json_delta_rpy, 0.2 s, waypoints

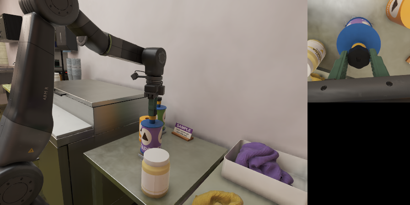R 527 -143 214, 0 0 -100, 97 22 0, 38. Base. Camera -89 -456 438, 86 43 -26, 46 -89 4

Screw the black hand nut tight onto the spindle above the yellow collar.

{"arm": {"position": {"x": -0.1, "y": -0.4, "z": 0.3}, "rotation": {"roll": 0.0, "pitch": 0.1, "yaw": -2.6}, "grip": 0.21}, "base": {"forward": -0.1, "left": 0.0, "turn_left": 0.0}}
